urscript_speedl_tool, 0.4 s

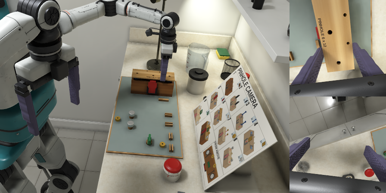R -187 457 511, 0 100 0, 50 0 86, 128. L 137 674 1072, 0 100 0, 4 0 100, 68. Base. Camera 789, 5 60 80, 100 -8 0

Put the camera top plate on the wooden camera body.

speedl(in_tool([0.000, 0.000, 0.000, 0.00, 0.00, 0.00]), a=5) # right
rq_move(0) # right
speedl(in_tool([0.000, 0.003, 0.023, 0.00, 0.00, 0.00]), a=5) # left
rq_move(139) # left
set_base([0.000, 0.000, 0.000])
